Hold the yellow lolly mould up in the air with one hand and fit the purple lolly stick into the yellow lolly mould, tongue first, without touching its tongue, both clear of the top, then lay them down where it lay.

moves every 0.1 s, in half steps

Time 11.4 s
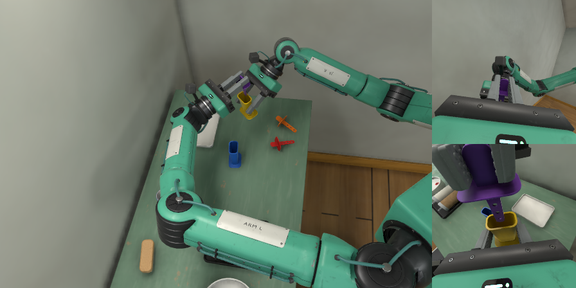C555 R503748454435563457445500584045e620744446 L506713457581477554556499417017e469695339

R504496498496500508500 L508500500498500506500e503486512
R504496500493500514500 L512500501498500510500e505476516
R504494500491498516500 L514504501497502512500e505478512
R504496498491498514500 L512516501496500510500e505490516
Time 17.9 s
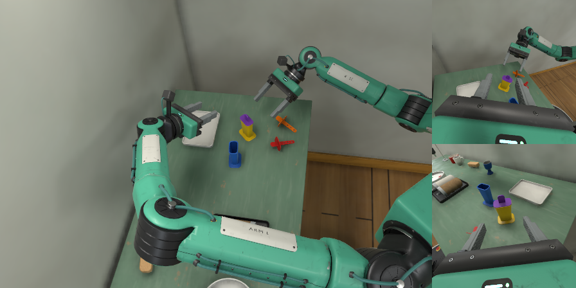C555 R522764467428551453445500584080e637758445 L478727439561540568575495434050e468665320

R539470524e515492513
R523484513e506496504
R512492505e500498502
hold
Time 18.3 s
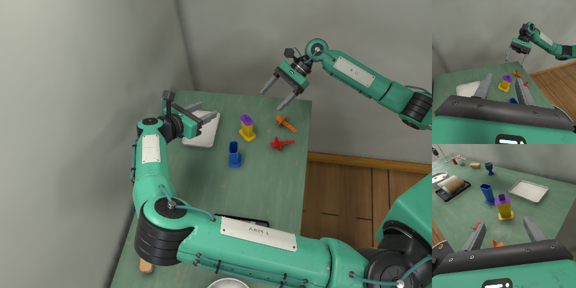C555 R526761469428551452445500583080e641757446 L478727439561540568575495435050e468665320

hold
hold
hold
hold
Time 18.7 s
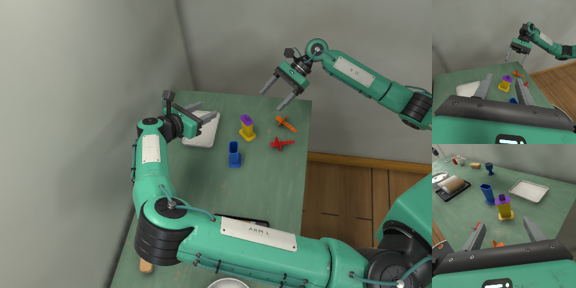C555 R526761469428551452445500583080e640757446 L478727439561540568575495434050e468665320

hold
hold
hold
hold
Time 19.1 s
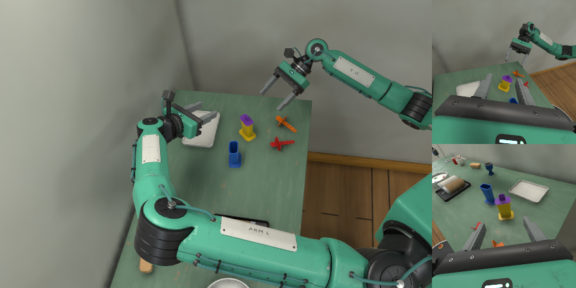C555 R526761469428551452445500583080e640757446 L478727439561540568575495434050e468665320

done
